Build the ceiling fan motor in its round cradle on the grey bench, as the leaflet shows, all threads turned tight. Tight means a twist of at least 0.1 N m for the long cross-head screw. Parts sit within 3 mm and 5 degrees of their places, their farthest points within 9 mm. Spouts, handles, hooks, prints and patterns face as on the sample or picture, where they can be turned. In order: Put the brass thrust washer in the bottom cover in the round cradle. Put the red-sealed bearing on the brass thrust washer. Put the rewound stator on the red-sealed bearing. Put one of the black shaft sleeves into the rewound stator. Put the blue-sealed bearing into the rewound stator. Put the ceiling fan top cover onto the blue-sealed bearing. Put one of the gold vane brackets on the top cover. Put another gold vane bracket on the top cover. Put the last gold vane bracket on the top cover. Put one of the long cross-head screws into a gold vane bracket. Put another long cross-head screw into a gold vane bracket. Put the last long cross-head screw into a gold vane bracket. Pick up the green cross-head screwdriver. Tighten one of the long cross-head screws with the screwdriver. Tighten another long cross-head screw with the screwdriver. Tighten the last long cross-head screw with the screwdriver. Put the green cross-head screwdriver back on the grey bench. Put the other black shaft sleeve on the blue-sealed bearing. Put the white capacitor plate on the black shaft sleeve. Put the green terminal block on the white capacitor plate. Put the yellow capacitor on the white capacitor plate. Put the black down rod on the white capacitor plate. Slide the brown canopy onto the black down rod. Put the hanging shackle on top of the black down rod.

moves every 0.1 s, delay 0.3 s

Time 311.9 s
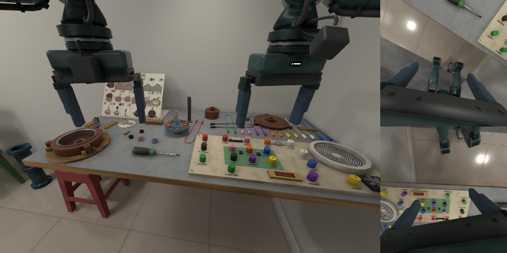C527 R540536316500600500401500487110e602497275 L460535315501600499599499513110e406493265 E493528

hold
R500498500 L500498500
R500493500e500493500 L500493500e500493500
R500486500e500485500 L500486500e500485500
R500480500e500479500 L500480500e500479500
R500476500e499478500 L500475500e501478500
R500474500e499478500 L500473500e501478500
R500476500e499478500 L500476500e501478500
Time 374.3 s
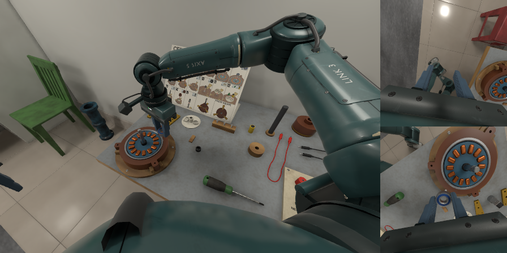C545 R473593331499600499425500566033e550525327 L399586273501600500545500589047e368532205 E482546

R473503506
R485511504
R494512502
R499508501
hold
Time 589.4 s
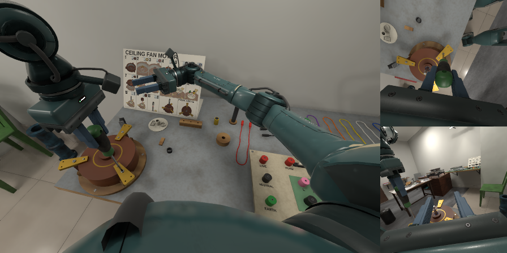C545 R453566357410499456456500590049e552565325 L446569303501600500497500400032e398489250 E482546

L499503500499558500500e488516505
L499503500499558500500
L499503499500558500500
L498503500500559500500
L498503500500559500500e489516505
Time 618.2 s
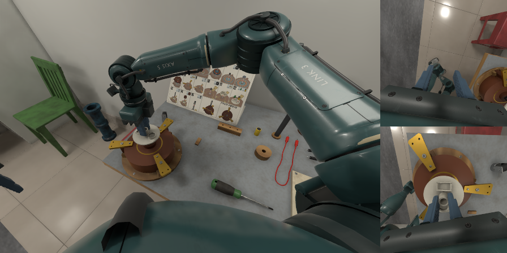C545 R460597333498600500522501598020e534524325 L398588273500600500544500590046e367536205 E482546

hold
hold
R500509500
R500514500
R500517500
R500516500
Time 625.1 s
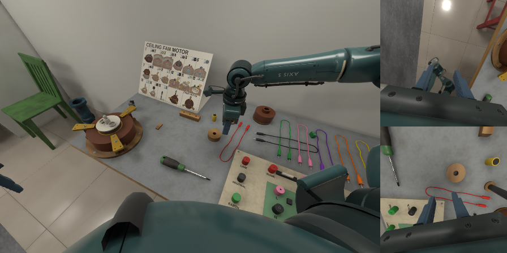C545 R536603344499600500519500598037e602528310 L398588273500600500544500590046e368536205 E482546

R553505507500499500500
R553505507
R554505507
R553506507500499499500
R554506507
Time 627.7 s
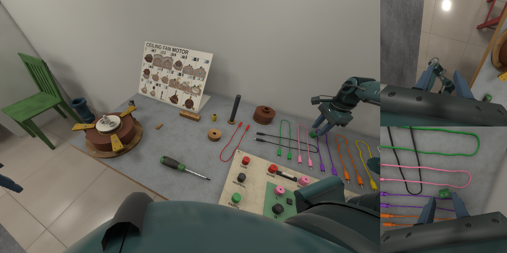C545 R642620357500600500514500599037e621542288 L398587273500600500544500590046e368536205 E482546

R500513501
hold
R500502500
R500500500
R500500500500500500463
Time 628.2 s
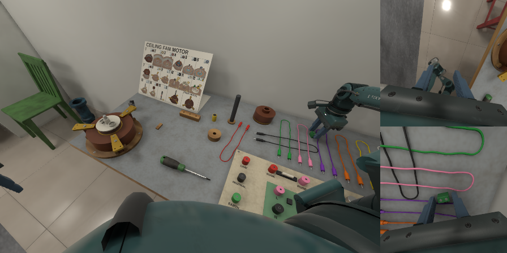C545 R642627358500600501515499599037e620543291 L398587273500600500544500590046e368536205 E482546

hold
hold
hold
hold
hold
hold
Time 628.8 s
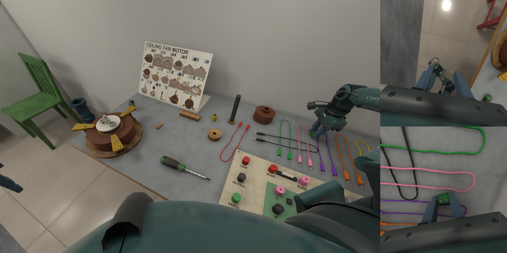C545 R642627358500600501515499599026e620543291 L398587273500600500544500590046e368536205 E482546

hold
hold
hold
R499500500
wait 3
R499492500
R495484500
R483482498500501500500
R470487495
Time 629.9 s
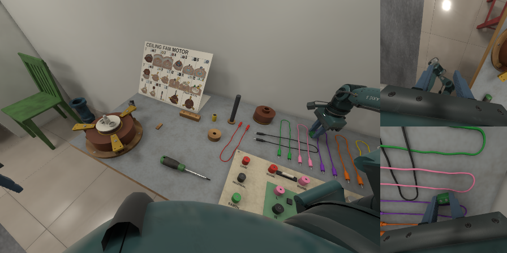C545 R642627358500600501515499599025e620543291 L398587273500600500544500590046e368536205 E482546

R458492493500502500500
R450496492500503500500
R447498492500503500500
R447498492499502500500
R448498491499502500500
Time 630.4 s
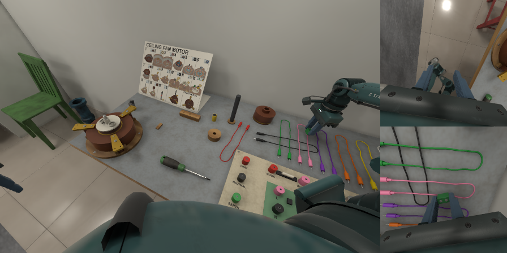C545 R630620356501600501517498599025e624542284 L398587273500600500544500590046e368536205 E482546

R448498492500503500500
R448499492500503500500
R448499492499503500500
R447498492499503500500e491494518 Le501500500
R448498492500503500500e489493520
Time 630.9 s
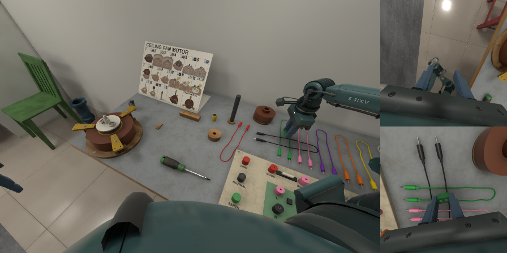C545 R602618352502600501522498598025e624542282 L398587273500600500544500590046e368536205 E482546

R448498492500502500500e486492522
R448499492500502500500
R448498493500503500500
R448498492499503500500
R448498491499503500500e474493530
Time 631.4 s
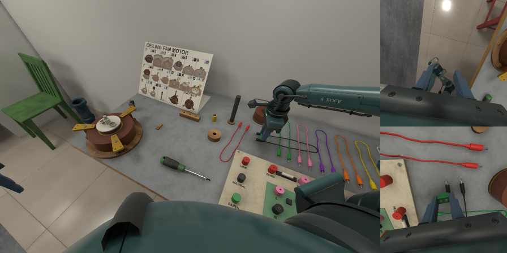C545 R574618347502600501526499596025e619540292 L398588273500600500544500590046e368536205 E482546

R448499492500503500500
R448499492
R448500492500502500500
R449500492500503500500
R449501492500503500500e458497526
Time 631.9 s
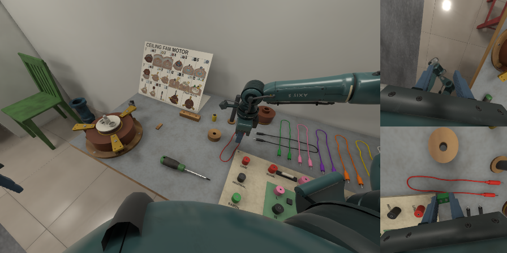C545 R547617343503600500531499595025e607536307 L398588273500600500544500590046e368536205 E482546

R452502493500502500500
R458503494500502500500
R469502495
R481501497500501501500
R491500499
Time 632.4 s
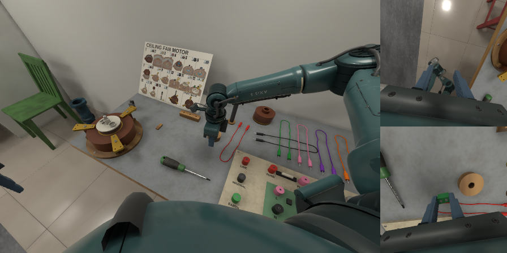C545 R519618339503600500535499594025e586536321 L398588273500600500544500590046e368536205 E482546

hold
R500500500
hold
hold
hold
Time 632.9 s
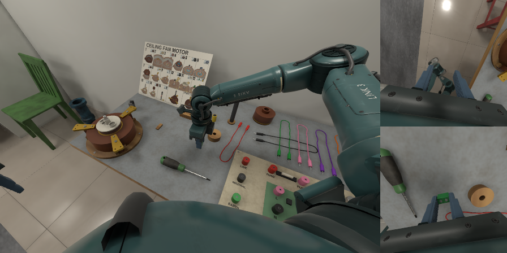C545 R510619337502600499537500593025e578537325 L398588273500600500544500590046e368536205 E482546

B502502500
B505505500
B511511500
B516517500
B522522500
B527527500
B531531500
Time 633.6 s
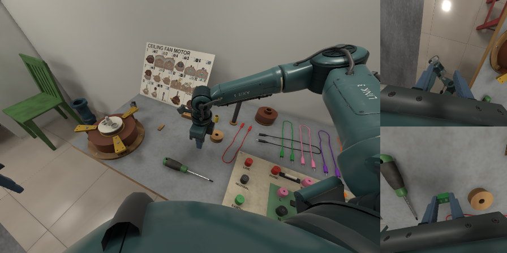C545 R510619337502600499537500593025e579537324 L398588273500600500544500590046e368536205 E482546

B533534500
B535536500
B536537500
B536537501
B535536501
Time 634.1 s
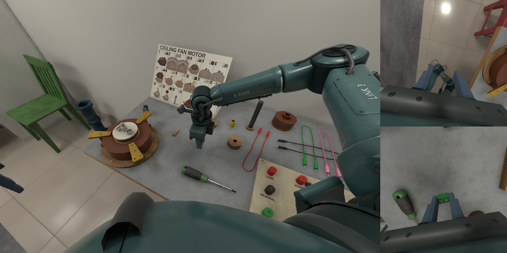C545 R510619337502600499537500593025e581537324 L398588273500600500544500590046e370536204 E482546

B534534500
B531531500
B528528500
B524524500
B519519500
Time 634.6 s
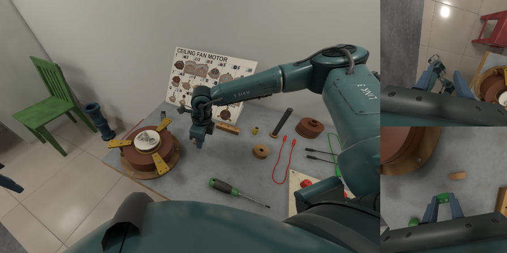C545 R510619337502600499537500593025e580537324 L398588273500600500544500590046e370536204 E482546

B513514500
B507508500
hold
hold
R496492499 B500500500
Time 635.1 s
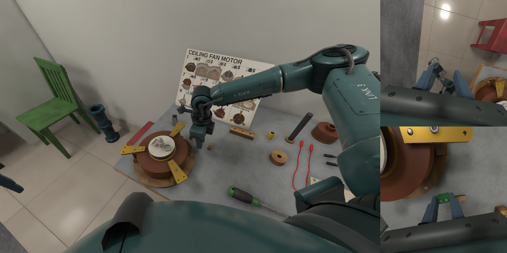C546 R510619337503600499537500593025e579537324 L398588273500600500544500590046e368536205 E482546

R489483498
R481471497500501500500
R477463497
R474458496500502499500
R470459495
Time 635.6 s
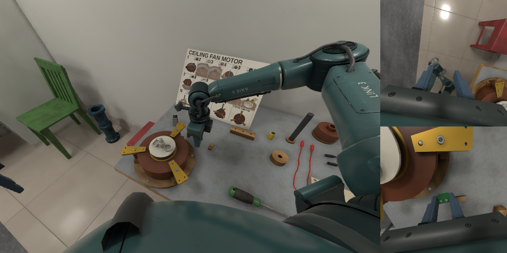C545 R507614336502600499537500593025e577535325 L398588273500600500544500590046e368536205 E482546

R466463495499502500500
R463469494499502500500
R458477493500502500500e460486501
R455486493500502500500
R457497493500502500500
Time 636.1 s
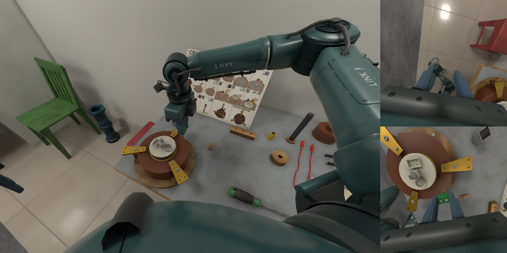C545 R491594334503600498540501592025e566527327 L398588273500600500544500590046e368536205 E482546

R464509494500502500500
R475521496
R486528498500501500500
R494525499
R498517500
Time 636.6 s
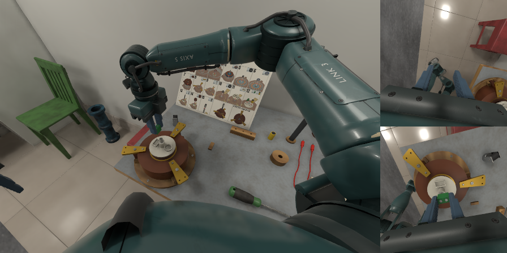C545 R470591330503600498543501590025e544524327 L398588273500600500544500590046e368536205 E482546

R500508500
hold
hold
R501504501499501500500
R502508501499502500500
